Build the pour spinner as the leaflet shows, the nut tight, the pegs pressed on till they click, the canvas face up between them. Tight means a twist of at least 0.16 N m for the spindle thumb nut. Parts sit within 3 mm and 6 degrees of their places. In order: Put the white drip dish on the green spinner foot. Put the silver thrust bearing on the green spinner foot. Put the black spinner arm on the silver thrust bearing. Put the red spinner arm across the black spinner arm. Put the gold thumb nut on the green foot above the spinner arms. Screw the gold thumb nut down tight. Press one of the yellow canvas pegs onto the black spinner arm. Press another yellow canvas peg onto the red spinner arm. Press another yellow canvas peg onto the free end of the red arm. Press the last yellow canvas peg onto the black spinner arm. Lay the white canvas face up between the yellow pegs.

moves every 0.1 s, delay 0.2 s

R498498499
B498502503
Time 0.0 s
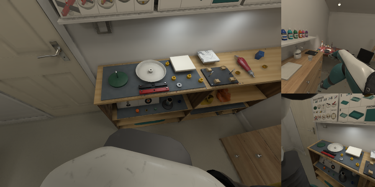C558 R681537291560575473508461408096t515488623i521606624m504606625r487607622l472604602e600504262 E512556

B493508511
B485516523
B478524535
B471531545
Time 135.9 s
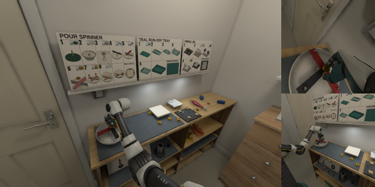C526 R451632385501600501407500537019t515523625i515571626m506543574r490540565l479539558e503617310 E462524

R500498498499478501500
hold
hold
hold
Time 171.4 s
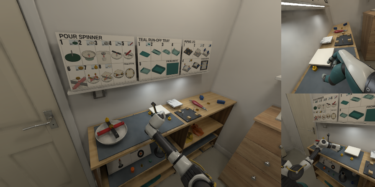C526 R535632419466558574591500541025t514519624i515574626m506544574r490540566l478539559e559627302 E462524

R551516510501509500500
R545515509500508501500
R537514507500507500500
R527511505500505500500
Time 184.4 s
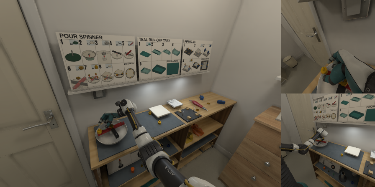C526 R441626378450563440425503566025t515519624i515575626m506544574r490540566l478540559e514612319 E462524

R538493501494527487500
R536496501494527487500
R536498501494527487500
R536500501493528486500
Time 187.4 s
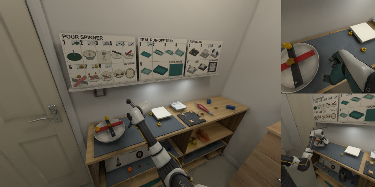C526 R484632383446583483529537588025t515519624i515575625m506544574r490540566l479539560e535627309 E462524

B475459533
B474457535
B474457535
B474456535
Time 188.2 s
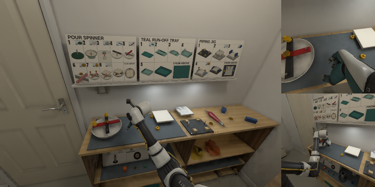C526 R484632383446583483529537588025t515519624i515575625m506544574r490540566l479539560e536627309 E462524

B476462531
B477464529
B479467527
B481469525
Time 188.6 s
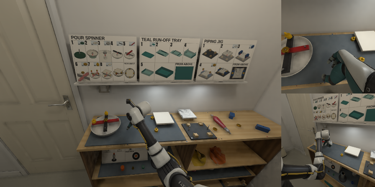C526 R484632383446583483529537588025t515519624i515575625m506544574r490540566l479539560e534627308 E462524

B483472523
B485475520
B487479517
B489483514
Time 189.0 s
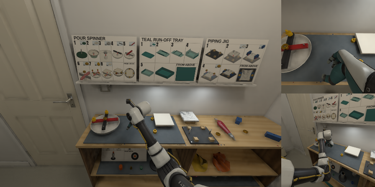C526 R484632383446583483529537588025t515519624i515575625m506544574r490540566l479539560e534627308 E462524

B491487511
B494490508
B496494505
hold
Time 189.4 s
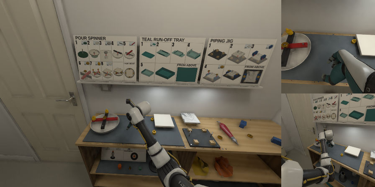C526 R483632383446583483529537588025t515519624i515575625m506544574r490540566l479539560e534627308 E462524

hold
hold
R508498499503504501500i500501500
R519498498506509501500i500501500
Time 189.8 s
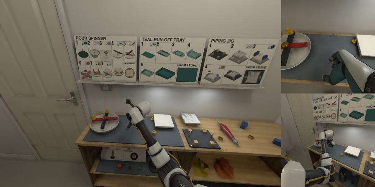C526 R484632383446583483529537588025t515519624i515575625m506544574r490540566l479539560e534627308 E462524

R530498497510514502500i500500499
R535498497513518503500i500499500
R538499497516521503500
R538501496517523503500
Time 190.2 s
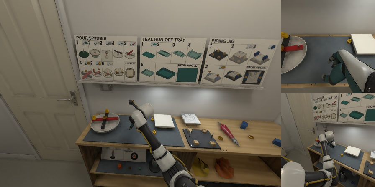C526 R490632383444583494538532587026t515519624i515575625m506544574r490540566l479539560e543628305 E462524

R538503496518524503500
R538505496518524504500
R539509497518524504500
R538513497517524504500
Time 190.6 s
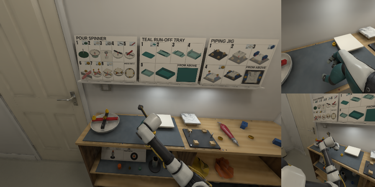C526 R504632384444578529561515577025t515519624i515575626m506544574r490540566l479539560e559631295 E462524

R536518497516522503500
R531520498514518502500
R523519499510513502500
R515516499506509501500
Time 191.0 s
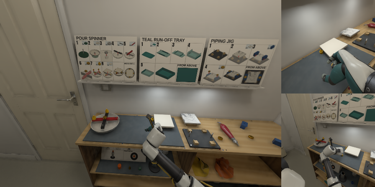C526 R520637384455565561582504557025t515519624i515575626m506544574r490540566l479539560e568633282 E462524

R508509499503505501500
hold
hold
hold
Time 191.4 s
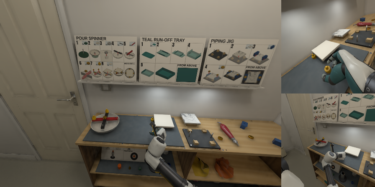C526 R527643385462558573589500546025t515519624i515575626m506544574r490540566l479539560e570635277 E462524

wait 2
R498499500
R498499501
hold
R499499500
hold
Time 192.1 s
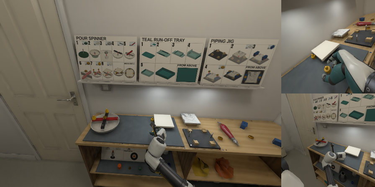C526 R527643385463557573589500546025t515519624i515575626m506544574r490540566l479539560e570635277 E462524

hold
R502504502498500498500
R504510504495500497500
R504513507494500497500
R503513506495501497500
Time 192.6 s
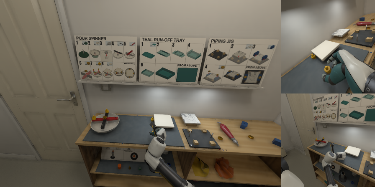C526 R527644385463558572589500546025t515519624i515575626m506544574r490540566l479539560e569635277 E462524

R501510505
R499507504499500499500
R498504503
R498503502
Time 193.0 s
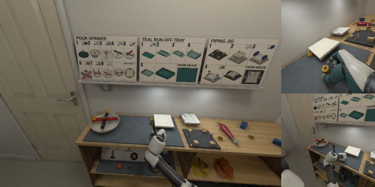C526 R529650388466564569589500545025t515519624i515575626m506544574r490540566l479539560e567635279 E462524

hold
hold
hold
Rt501505500i500495500
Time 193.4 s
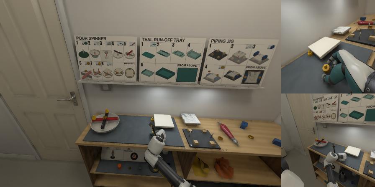C526 R529651389465564568589500546025t515519624i515575626m506544574r490540566l479539560e566636279 E462524

hold
Ri500495500
Rt500504500i500494500
hold
Rt500503500i500494500
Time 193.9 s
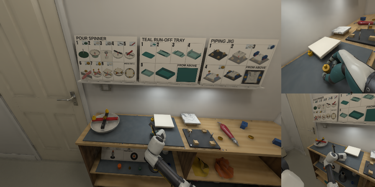C526 R529651389465564568589500546018t515524624i515570626m506544574r490540566l479539560e566636279 E462524

Rt500504500i500494500
Rt500503500i500495499
Rt501511497i502488496m500500498r500500498l500501498
Rt501520494i503480493m500500497r500500497l501500497
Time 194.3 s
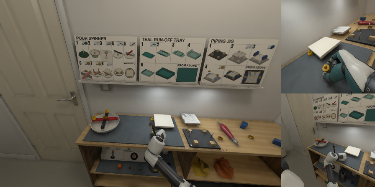C526 R529651389465564568589500546014t515525624i515566626m506544574r490540566l479539560e566636279 E462524

R499496499t502523492i504479492m500500497
R499492499t502524492i503478492m500500497r500500497l501500497
R499485499m500500497r500500497
R499480500t502523493m500500497l500500498
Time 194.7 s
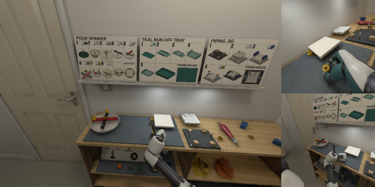C526 R529651389465564568589500545012t515527624i516564625m506544571r490540563l479539557e566636279 E462524

R489476503500496500500m500500497r500500497l500500498
R473475508500490500500
R458475513500485500500m500500497r500500497l500501498
R449477516500481500500
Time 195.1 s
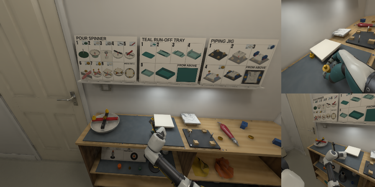C526 R528645389464564568588500547012t515527624i515564625m506544568r491540560l479539555e567634281 E462524

R447478517500478500500m500500497r499501498l500501498
R447479516500477500500
R447481516500477500500
R446482517500476500500m500501499r500502499l500501499
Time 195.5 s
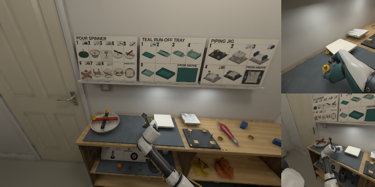C526 R510636394450564558575500566012t515527624i515564625m506544565r491540558l479540552e556636287 E462524

R446483517500476500500
R445484518500476500500
R444487517500476500500
R445489518500476500500
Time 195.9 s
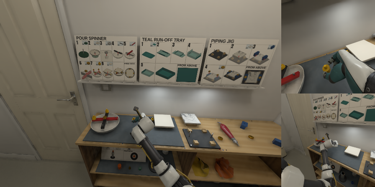C526 R489630400435565539551500586012t515527624i515564625m506545563r490542556l478541551e542635296 E462524

R447493516500477501500
R452497515500480501500
R461502511500485500500
R471504508500490500500
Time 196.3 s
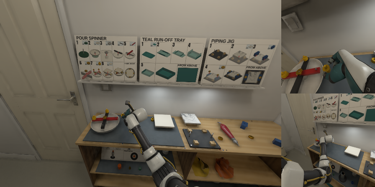C526 R467626407425565517522500598012t515527624i515564625m506545563r490542556l478542551e528628306 E462524

R483504504500494500500
R493502501
hold
hold
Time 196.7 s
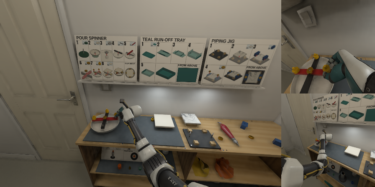C526 R455628410424564504506501600012t515527624i515564625m506545563r490542556l478542551e519622311 E462524

hold
hold
hold
R500498498
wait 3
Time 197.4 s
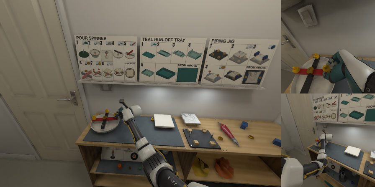C526 R454628410424564504506501600012t515527624i515564625m506545563r490542556l478542551e518622311 E462524

R501500499501500500500t502524492i504477491r500501499
R502501500501499500500
R502503500
R501502500
R500502499500500501500
R500502499500500502500
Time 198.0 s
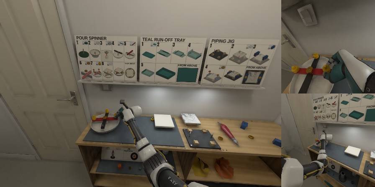C526 R455629411424564504505500600012t515527624i515564625m506545563r490543556l478542551e519622311 E462524

R500501499500500503500
R500501498500500504500
R500501497
R501501497500500502500
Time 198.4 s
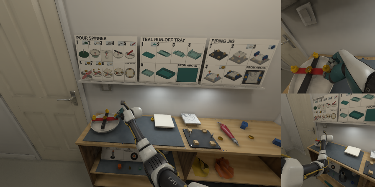C526 R455631411422562504505500600012t515527624i515564625m506545563r490543556l478542551e520623311 E462524

R501501498
R500502499
R500502499
hold
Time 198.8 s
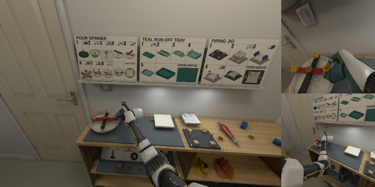C526 R455631410420560504505500600012t515527624i515564625m506545563r490543556l478542551e521623310 E462524

hold
R500503499501500500500
R500506498502500500500
R500508498502500500500
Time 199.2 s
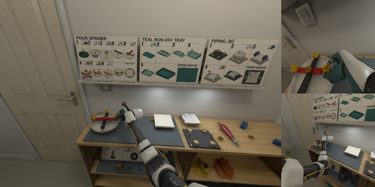C526 R455632411420560504505500600012t515527624i515564625m506545563r490543556l478542551e521623311 E462524

R500508498502500499500
R500509498502500499500
R500509498502500499500
R500509498
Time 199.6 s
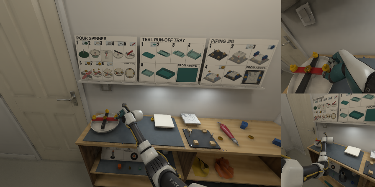C526 R455633411420559506505497600012t518527624i515563625m506545563r490543556l478542551e521624310 E462524

R499507498t497525492i504478492
R499500498498500499500
R499492498496500499500t496525492
R498487499496500495500
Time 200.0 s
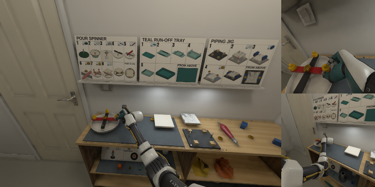C526 R455635411420559507505495600012t519527624i515563625m506545563r490543556l478542551e522625309 E462524

R497484499497500491500
R498486498499500492500t499521493i503480493
Rt500518494i502482494
Rt502520494i503479493
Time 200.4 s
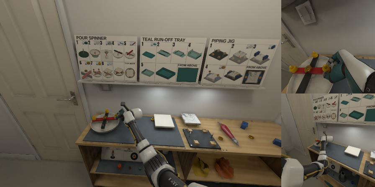C526 R455632411423564504505499600012t515527624i516564625m506545563r490543556l478542551e519623311 E462524

R501495498501500500500t503523493i503477492
Rt504524492i504476491
hold
R500498498500500500500
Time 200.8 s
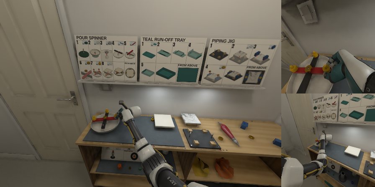C526 R455631410426567504505500600012t513528624i515564626m506545563r490543556l478542551e518622311 E462524

hold
hold
hold
R500498498
hold
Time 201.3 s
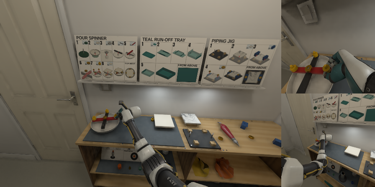C526 R455631410426567504505499600012t513528624i515564626m506545563r490543556l478542551e518622311 E462524

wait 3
Rt502512497i502487496
Rt499500500i500499500
Rt500498500i500502500
Rt500496500i500504500
Rt501491500i500510500m500500502r500499502l500499501
Rm500501504r500498506l501497503
Rt501496500i500505500m500500506r500499504l500498505
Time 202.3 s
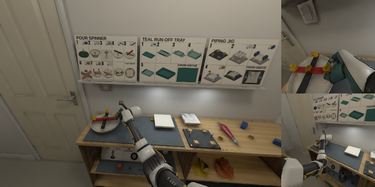C526 R455631410426567504505499600019t513523624i515570626m506545563r490543556l478541551e518622311 E462524

Rt501500500m500500506r500497504
Rm500499505r500499505l500500502
R500498499m500499504l501500502
R502495499m500500502
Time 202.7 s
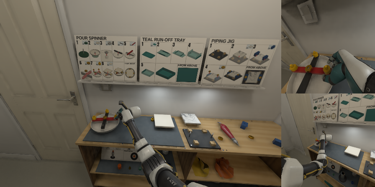C526 R455631410426567504505499600026t514519624i515575626m506545570r490540561l478539556e518622311 E462524

R505491499m500500502r500500502l500500502
R510486499l500500502
R515483499500500499500
R526485501500500494500m500499501l500500502
